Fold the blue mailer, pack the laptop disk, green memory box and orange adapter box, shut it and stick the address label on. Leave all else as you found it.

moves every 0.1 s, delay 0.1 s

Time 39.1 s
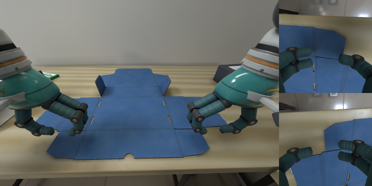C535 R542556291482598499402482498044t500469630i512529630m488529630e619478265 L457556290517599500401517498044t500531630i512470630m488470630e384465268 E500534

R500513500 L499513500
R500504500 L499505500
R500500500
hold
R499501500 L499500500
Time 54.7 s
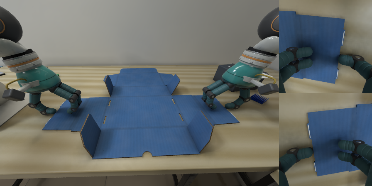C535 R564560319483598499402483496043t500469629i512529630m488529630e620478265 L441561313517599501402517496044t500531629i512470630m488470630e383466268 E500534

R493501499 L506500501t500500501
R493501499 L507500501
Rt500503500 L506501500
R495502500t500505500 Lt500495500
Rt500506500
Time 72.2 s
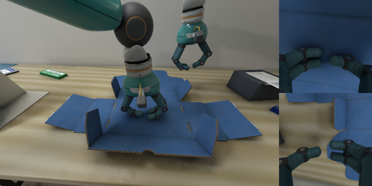C535 R547538349522597497403522506014t500484630i512515631m488515631e579470290 L504562310512599502401512504012t500515626i512485630m488485630e431475291 E500534

Lt500505508
Li500499501
Lt500506508i500499501
Lt500506509
hold
R501500502 Lt500507509i500499501
R501499504 Lt500508509
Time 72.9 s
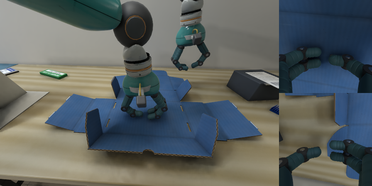C535 R548539351523597499403523506014t500484630i512515631m488515631e576471291 L504562311512599502401512504012t500514627i512485631m488485631e431475291 E500534

hold
Lt500508510
Lt500509510
hold
R501503501 Li500501500
R501511501 Lt500510509i500501499
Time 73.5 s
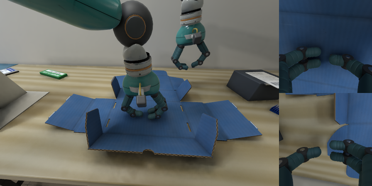C535 R548539352523597499403523506014t500484630i512515631m488515631e575471291 L504562311512599502401512504013t500514628i512484631m488485631e431475291 E500534

R501520500
R500526500e498510500 Lt500510510
R500527499e497510500
R500523500
R501515498
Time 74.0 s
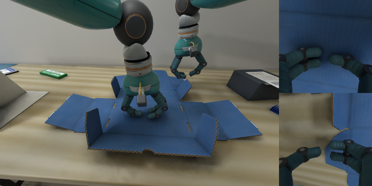C535 R548549351523597498403523506014t500484630i512515631m488515631e574475291 L504561311512599502401512504013t500515628i512485630m488485631e431475291 E500534

R500506491 Lt500510509
R499496485501500500500
R500488483503500500500
R499485482503500500500
R498486478505500500500i500501500 Lt500510509
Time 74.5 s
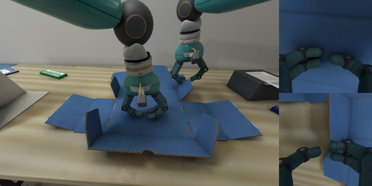C535 R548550345523597502403523507014t500484630i512514630m488515631e581475289 L504561310512599502401512504014t500516628i512485630m488485631e431475291 E500534

R497487475508499500500
R497491471511499499500
R497496470512500499500i500502501
R498502470511500499500i500503502e518494492 Lt500511509
R498507472511499499500i500505503
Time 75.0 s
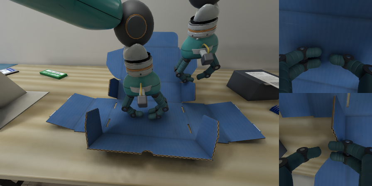C535 R547542333524595520403522512013t500484630i512512628m488515631e595469285 L505561310512599502401512504013t500515628i512485630m488485631e431475291 E500534

R499513477509499499500i500506505
R500516482507500499500i500508506
R501514490i500510508
Ri500513510
Ri500514510
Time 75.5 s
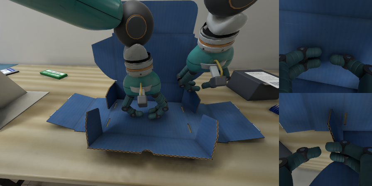C535 R546544322523591535403519514011t500484630i512508625m488515630e600469282 L505561310512599502401512504014t500516628i512485630m488485631e431475291 E500534

R502509503i500516511
Ri500517511 L499511501
R503509502500501498500i500519512 L499501500499501499500
R504509501500502498500i500520512 L499488499498502499500
R504510500i500522512 L498474498498502499500t500509506
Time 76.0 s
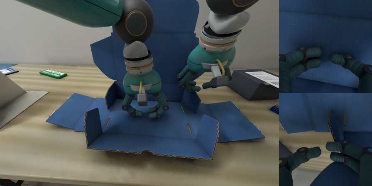C535 R546543322523591535403519515011t500484630i512509627m488515631e601469282 L505560310512599501401512505017t500519633i512485630m488485631e431474291 E500534

R504510499500502498500i500523512 L497464498499502499500t500501500e491476499
Ri500523512 L492466497499502501500t500493494e490474499
Ri500522511 L486470496499502503500t500491493
Ri500522510 L477471494499501506500
L470470492501500507500
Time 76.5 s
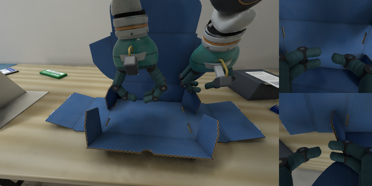C535 R547543321524591535403519516013t500484630i512513630m488515631e601468281 L500542307510600499401510509016t500518631i512485630m488485631e425463291 E500534

L467474490502500508500m500500499
Ri500522509 L467481488504499509500
Ri500523509 L467490484508498510500
L467498480511499510500e488481492
L468501479513499510500
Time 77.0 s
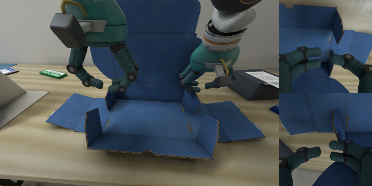C535 R547543321523591535403519516015t500484630i512517632m488515631e602468281 L481530299494599510400493507014t500516630i512485630m488485630e415450286 E500534

Ri500519508 L471502480512498509500
Ri500518508 L476503484510498507500
Ri500517508 L482504490507499506500
Ri500516508 L488508495504499504500
L494512499503500503500
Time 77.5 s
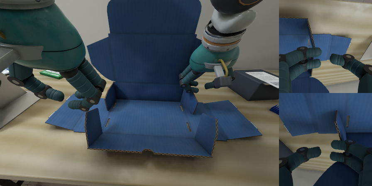C535 R547543321523591535403519516016t500484630i512518632m488515631e602468281 L468531291480594529402479502014t500516630i512485630m488485630e412446284 E500534

Ri500515507 L497516503
Ri500515507 L499517505
Ri500514507 L500511504
hold
Ri500513507
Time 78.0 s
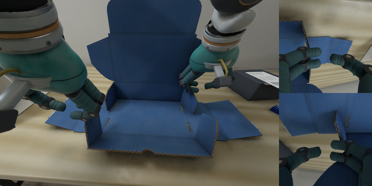C535 R546543321523591535403519516015t500484630i512517632m488515631e602468281 L466538291478593531403477501014t500516630i512485630m488485630e413450286 E500534

hold
Ri500512507
hold
Ri500512507 L501501503
Ri500512507
Ri500511507
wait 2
L502506503500499500500
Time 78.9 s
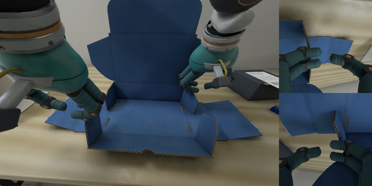C535 R546543321523591535403519516015t500484630i512516631m488515631e601469281 L467538292478593531403477501014t500516630i512485630m488485630e413450286 E500534

Ri500511507 L503510504500498500500
Ri500511506 L502508505499498500500
L501504506498499500500
Ri500510506 L501501511497500500500
L502500517495500500500i500499501
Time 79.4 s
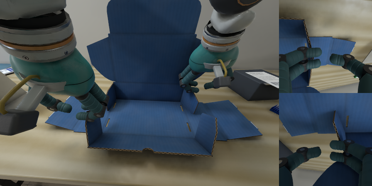C535 R546543321523591535403519516015t500484630i512515631m488515631e601469281 L467540294478593529403477499014t500516630i512486630m488485630e414452286 E500534

L502501521493500500500
L502503522493500501500
Ri500510506 L502506522493500501500i500498502
L502508522493500501500i500497502e506503503
L501510520493500501500
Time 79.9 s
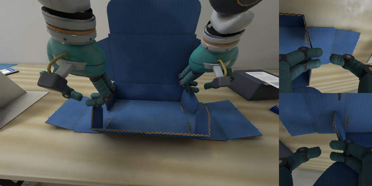C535 R546543321523591535403519516014t500484630i512515631m488515631e601469281 L468541304477596517403476502013t500516630i512487629m488485630e414453287 E500534

Ri500510506 L501512519493500501500i500495503
L501514517494500500500
L501514514495500500500i500494504
L501513509496500501500
Ri500510506 L501512505i500494504
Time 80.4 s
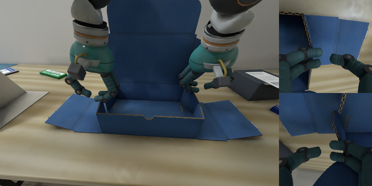C535 R546543321523591535403519516014t500484630i512515631m488515631e601469281 L469546313477597506403477505013t500516630i512487629m488485630e417456288 E500534

L500510501i500493504
Li500492505
Li500491506m500500501
Li500490507
R503510501t500496500i500514506m500505500 Li500489507
R502501503t500488500i500525504m500515500
R501492504499499498500t500486500i500530503m500520499 Li500488508m500500502
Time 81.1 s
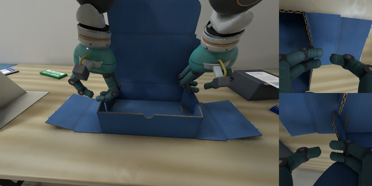C535 R546543321523591535403519516015t500483630i512515631m488516631e601469281 L469547314478597505403477505012t500516630i512488628m488485630e418458289 E500534

R501487504i500528501m500513500 Li500487508m500499502
R503485501499499501500m500507500 Li500487508
R508488494497498506500i500503498 Li500487507m500496503
R514493487495497510500i500489498m500499500
R521495481493496513500i500485498m500498500 Lm500495502
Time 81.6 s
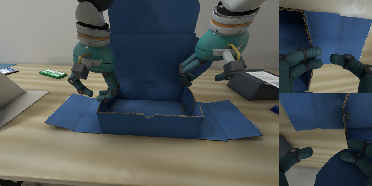C535 R548536320520592533402516513053t500469630i512546633m488533630e606464278 L469546314478597505403478505013t500516630i512486631m488487630e418458288 E500534

R524495478492496515500i500488498m500497500 Li500488506
R524499479493496515500i500493499
R524504481494496514500 Lm500495503
R524514486495497512500
R522525492497498509500
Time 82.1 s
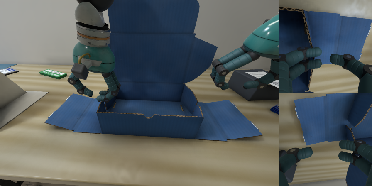C535 R560535309492597521401491505045t500469630i512531631m488530631e626460258 L469546314478597505403478505013t500516630i512485631m488486630e418458288 E500534

R520532496498499506500 Lm500495503
R517534498500499505500e505508491
R509532500500499504500 Li500489505
R503529500500500503500
R500522500500500502500
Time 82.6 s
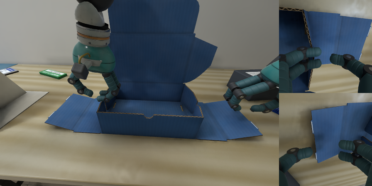C535 R569551306479596518402478503044t500469630i512530631m488530631e631464250 L469546314478597505403478505014t500516630i512485631m488486630e418458288 E500534

R498513500
R494507501 Lm500494503
R489504501
R483502502499500498500
R479499503496500496500 Lm500494504
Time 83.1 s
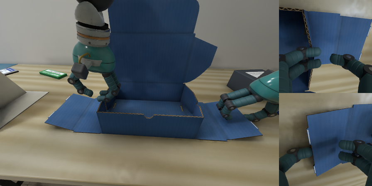C535 R566558306478596518403477503044t500469630i512530631m488530631e629469254 L469546314478597505403478505015t500516630i512484631m488485630e418458288 E500534

R478497504492501493500 Li500491504
R478494505490501490500
R478492506492501487500 Li500492504
R476491506496501487500 Li500493504
R478487504t500499501i500499500
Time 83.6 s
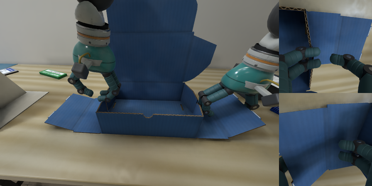C535 R554555308495600506400495506046t500467630i512530631m488530631e615471270 L469546314478597505403478505015t500516630i512483631m488485630e418457288 E500534

R479482503t500503499i500497499m500497499
R483478501501500505500t500507498i500495498m500495498 Li500494505
R484476499502499510500t500509498e508488493
R485476496505498513500t500503499i500503501m500502501e514488487 Li500494504
R482477495507498515500 Li500494504
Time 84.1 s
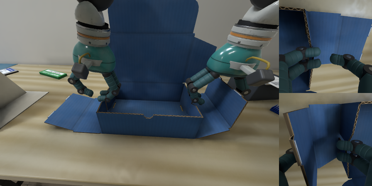C535 R546545308492599507401492506040t500469629i512526629m488526629e614468271 L469546314478597506403478505015t500516630i512484631m488485630e418458288 E500534

R477482496504499515500t500499500
R472484500502499513500 Li500494504m500494504
R472490502501499509500m500501500 Li500494504
R477496502500499505500 Li500494504
R495498499501500500500
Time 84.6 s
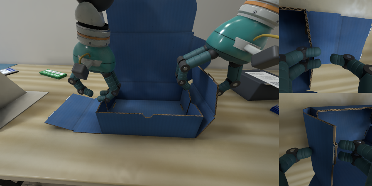C535 R532536307469594514405468502045t500468630i512530631m488529630e617467269 L469546314478597506403478505014t500516630i512485631m488486630e418458288 E500534

R514498495502501496500t500502500 Li500494504
R528497492503501492500
R536496491502502490500 Lm500493505
R540495494501502488500
R542495497500502487500e510483486
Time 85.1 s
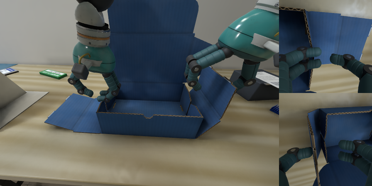C535 R541534304478596518403477503043t500469629i512530631m488530630e621463264 L469546314478597506403478505014t500516630i512485631m488486630e418458288 E500534

R540494499499502488500t500499500
R536492499499502489500 Li500494503
R528493499499501492500
R520495500499501495500
R511497501499501497500
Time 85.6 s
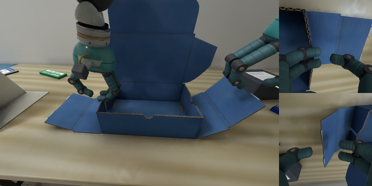C535 R563529303499598518400498506044t500469629i512530631m488530630e627455256 L469546314478597506403478505014t500516630i512485631m488486631e418458288 E500534

hold
hold
hold
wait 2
R499501500 Lm500492505
hold
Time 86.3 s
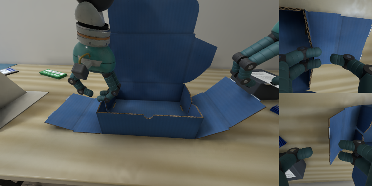C535 R564529303501599517400500507044t500469629i512530631m488530630e627455256 L469546314478597506403478505014t500516630i512485631m488486631e418458288 E500534

hold
Lm500492504
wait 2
R510507499500500499500t500509500i500492500m500492500
R521513498500500498500t500513500i500488500m500488500
R527516497500500497500i500488500m500488500 L499510498
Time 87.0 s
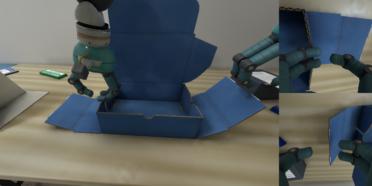C535 R567531302502599517400501507036t500473630i512526631m488526631e629456253 L469546314478597506403478505014t500516630i512485630m488485631e418458288 E500534

R528518497500500497500t500502498i500497498m500497498
R523519498t500496500i500497500m500498500
R516519499500500501500t500499500i500498500m500498500 Li500493504
R507524501500500503500t500502501
R501530501500500505500t500503500i500499500m500500501 Lm500492505
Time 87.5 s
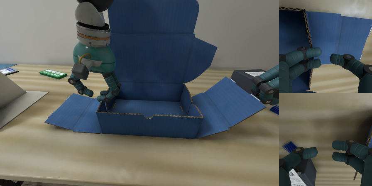C535 R579540300504598517400503507024t500477629i512518630m488519630e632457248 L469546314478597506403478505014t500516630i512485630m488485630e418458288 E500534

R498529501501499506500t500508496i500493497m500494497
R497524501501499506500t500503500i500499500m500499500e501507500
R494518501500499506500t500503499i500497499m500497499
R490512502501499507500t500498502i500503502m500502502
R483509502501498509500t500499501i500502501 Li500493505
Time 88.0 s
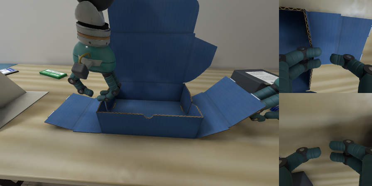C535 R577553301493598518400492505014t500484628i512514629m488515629e632462248 L469546314478597506403478505014t500516630i512485630m488485630e418457288 E500534

R477506502501498511500
R474499503500498511500m500501500
R473491503500498509500
R473484503501499508500 Lm500493505
R471481503501499510500
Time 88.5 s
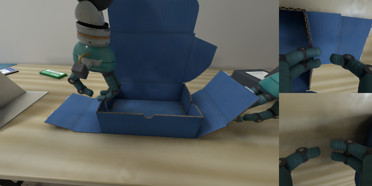C535 R565554302475595518403475502017t500483629i512516630m488516631e631465250 L469546314478597506403478505014t500516630i512485631m488485631e418457288 E500534

R469482503501498512500 Li500493504
R469485504501497515500
R470487504501497517500
R472488504501497516500 Lm500492505
R474491503501497514500
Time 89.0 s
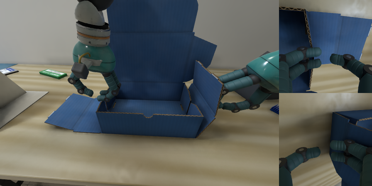C535 R547544303452586518413452497017t500483629i512516630m488517631e631466251 L469546314478597506403478505014t500516630i512485631m488486631e418457288 E500534

R478494503501498511500i500501501e498504504
R488498502500499506500e498502503
R496499501500500502500i500502501
hold
hold
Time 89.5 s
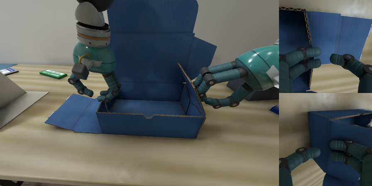C535 R538541304438576518422438494017t500483629i512516631m488517631e630469252 L469546314478597506403478505014t500516630i512485631m488485631e418458288 E500534

R494503501500500499500
R489504500500500497500
R489505499500501492500i500502501
R492508497501503487500 Lm500491505
R494510496501503484500i500506504
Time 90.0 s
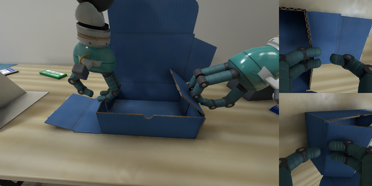C535 R535542304443580518418442494015t500483629i512513628m488517631e628469256 L469546314478597506403478505014t500516630i512485631m488485631e418458288 E500534

R496512496501503483500i500507506
R497514496502504482500i500507507
R498515496503505482500i500507508
R500515499504505483500i500505507
R501514501504505483500i500500504 Li500494504
